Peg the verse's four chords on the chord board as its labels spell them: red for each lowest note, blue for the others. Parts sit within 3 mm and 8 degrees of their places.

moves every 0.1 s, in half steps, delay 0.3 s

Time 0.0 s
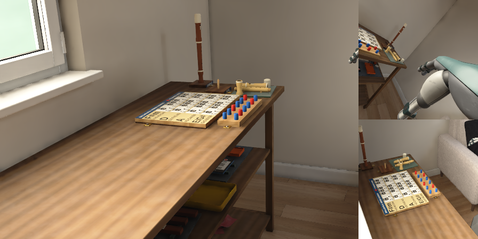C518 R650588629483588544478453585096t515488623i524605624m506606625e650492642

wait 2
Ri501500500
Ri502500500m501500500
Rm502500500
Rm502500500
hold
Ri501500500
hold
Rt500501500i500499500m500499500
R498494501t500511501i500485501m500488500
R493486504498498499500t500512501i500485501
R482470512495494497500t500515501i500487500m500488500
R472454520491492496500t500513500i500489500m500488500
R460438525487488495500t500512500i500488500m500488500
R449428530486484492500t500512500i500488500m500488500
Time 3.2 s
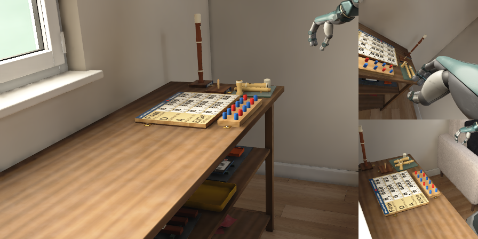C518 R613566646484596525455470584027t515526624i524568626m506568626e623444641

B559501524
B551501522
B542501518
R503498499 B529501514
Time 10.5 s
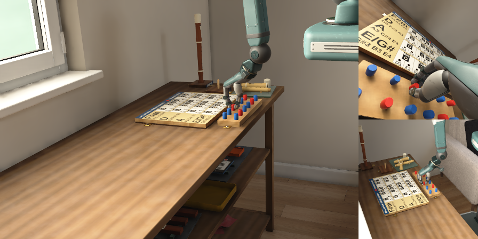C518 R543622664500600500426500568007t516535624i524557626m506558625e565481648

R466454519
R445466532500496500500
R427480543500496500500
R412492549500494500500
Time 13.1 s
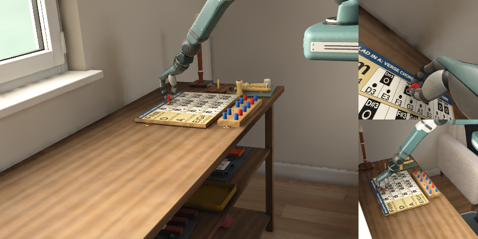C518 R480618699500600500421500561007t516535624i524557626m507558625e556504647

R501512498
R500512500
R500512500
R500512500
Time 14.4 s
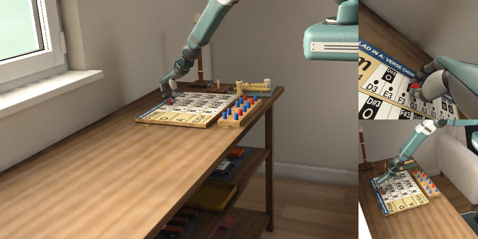C518 R481622699500600500421500561008t516535624i524557625m507558625e555507647

Rt500493500i500509500m500509500
Rt500497500i500505500m500505500
Ri499501500
R500494500m500499500
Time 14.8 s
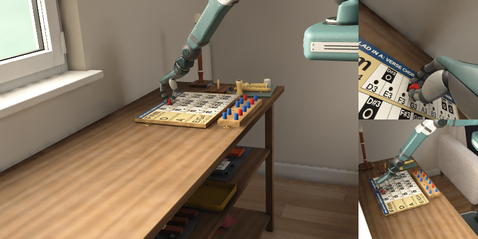C518 R481622699500600500421500561019t516529624i525564626m507564626e555507647

R500484500
R507470494
R521460483
R543464465t499500500
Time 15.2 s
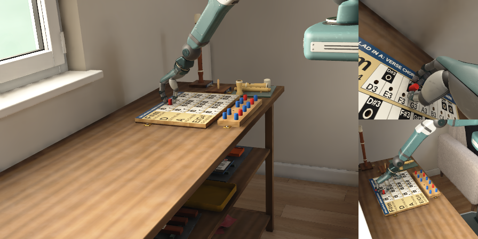C518 R481622699500600500421500561024t516527624i524567626m507567626e555507647

R566478445
R583492433
R588498427501498498500
R590500427
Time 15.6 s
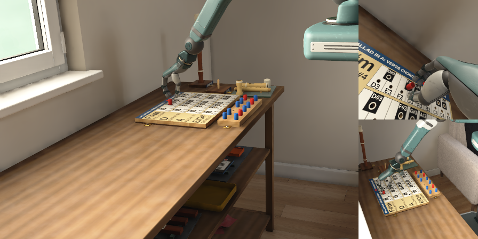C518 R485615696500600500421499561024t516527624i524567626m507566626e557497646

R591502426
R591502426498500499500
R589502425
R588502427499498497500
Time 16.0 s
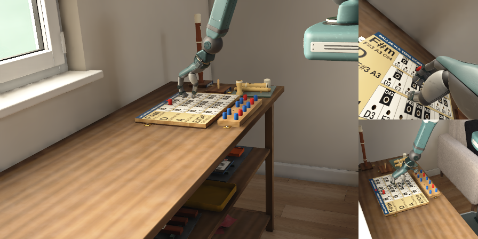C518 R503614681499600501420499560024t515527624i524567626m507566626e560483643

R584502429
R577504437
R566510445
R551518458498498499500
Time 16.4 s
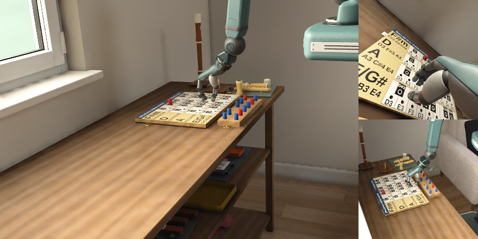C518 R524614664500600501419499559024t515527624i524567626m507566626e563475640

R531530473
R515536487
R504530495500500500500
R500518500
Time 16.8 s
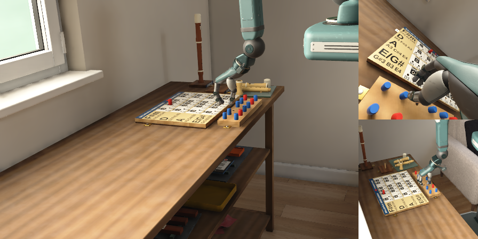C518 R536617654500600500419500559024t515527624i524567626m507566626e561477640

R500508500
hold
hold
Rt500504500i500495500m500495500
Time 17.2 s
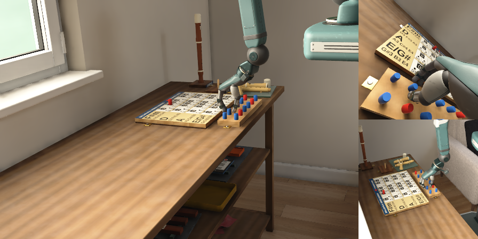C518 R537622653500600500419500558024t515527624i524567626m507566626e560482641

Ri500494500m500494500
Rt500504500i500494500m500494500
Rt500504500i500494500m500494500
Rt500504500i500494500m500494500
Rt500504500i500494499m500494499
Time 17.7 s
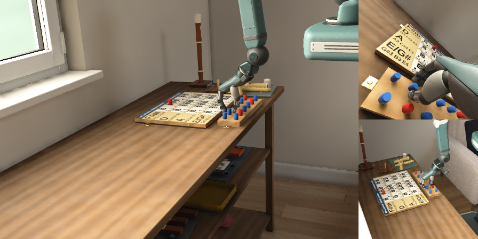C518 R537622653500600500419500558018t515530624i524563626m507563626e560482641

Rt500499500i500499499m500494499
Rt501505499i499497499m500498499
Rt501511497i499495498m499497498
hold
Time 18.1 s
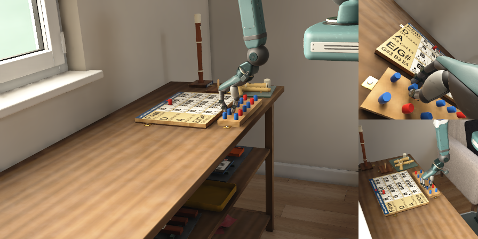C518 R537622653500600500419500558009t515532625i524557626m507556626e560482641

hold
R500494500t501510497i498493498m500496498
R500484500t502510497
R500472500
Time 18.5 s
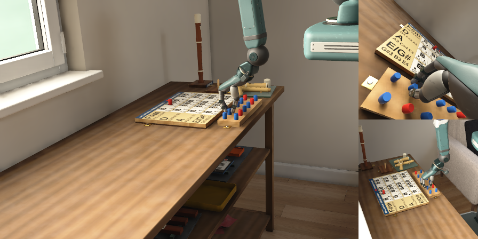C518 R537622653500600500419500558007t515534624i525557626m506555625e560482641

R499460502
R490454513
R476452528500502500500
R458464551500504500500
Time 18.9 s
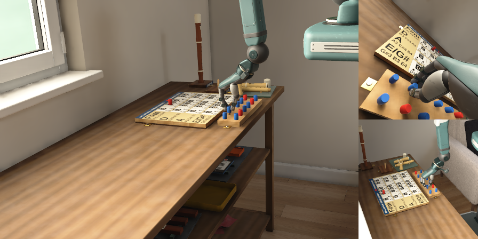C518 R537618653500600500419500558007t515534624i524558626m506555625e562476640

R443480568500506500500
R436494578500506500500
R432498583500506500500
R431500585500506500500t502511497i498492497m500496499
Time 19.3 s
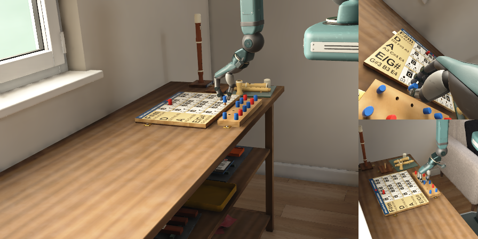C518 R531610660500600500420500560007t515534624i524558626m506555625e566470639

R431498585t502512496i498491497
R431500585500504500500t502513496m500495498
R429500584
R429500584502504501500i498490497
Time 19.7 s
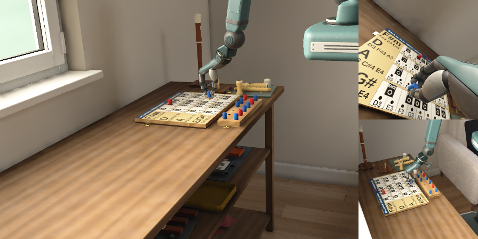C518 R517610677500600500423501563007t515534624i524557626m506555625e565475643

R432500583
R436504578502504501500
R442512570
R458526551
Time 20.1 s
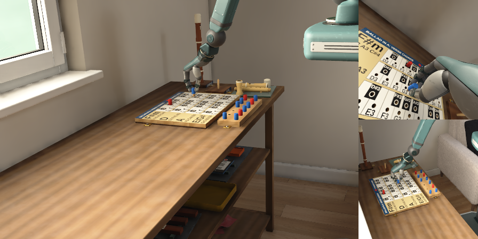C518 R504610692501600499424501565006t515534624i524557626m507555625e563482646

R474536532
R488534516
R497526507
R500514500
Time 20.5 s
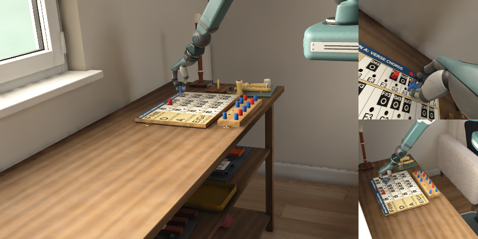C518 R491613707501600500425501566006t515534624i525557626m507555625e560498651

hold
R500500500
hold
hold
